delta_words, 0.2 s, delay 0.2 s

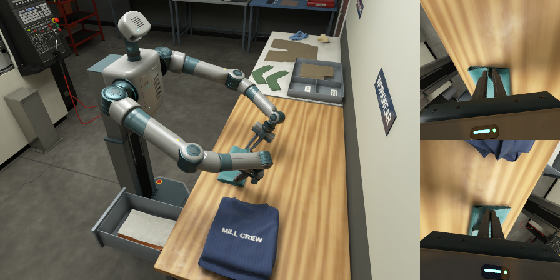R 118 1082 994, -41 85 33, -85 -49 18, 4. L 207 1083 1238, -53 85 -1, 79 49 -38, 15. Base. Camera 1941, -1 63 77, 100 2 0

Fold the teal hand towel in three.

R right 2 up 5 near 1 tipaway 0 open 21 L right 2 up 4 near 1 tipaway 0 open 9 B500500500
